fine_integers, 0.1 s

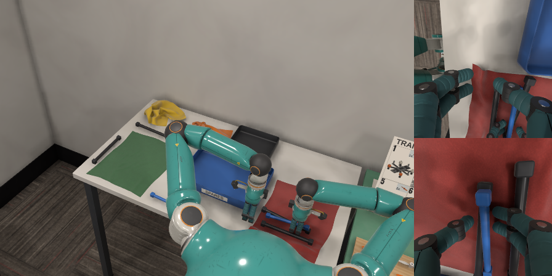R 420 -51 25, 21 0 -98, -98 0 -21, 24, tips 0 -21 145, 12 20 147, -12 20 146. L 342 107 80, 0 0 -100, 100 1 0, 26, tips 0 22 145, 12 -21 147, -12 -21 147. Base. Camera -567 -84 1163, 71 29 -64, 42 -91 5
42049,-5112,2457,-21062,21120,-2281,2417,0,-2088,14530,1152,2045,14667,-1151,2034,14629,34233,10662,7954,-22152,-22267,42,2609,0,2245,14520,1152,-2071,14667,-1151,-2076,14665,0,0,0

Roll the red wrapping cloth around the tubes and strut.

42058,-5107,2479,-21058,21118,-2282,1553,0,-1588,14530,1152,1545,14667,-1151,1634,14629,34232,10664,7953,-22151,-22267,41,2606,0,2240,14495,1151,-2083,14662,-1151,-2088,14660,2,-6,0
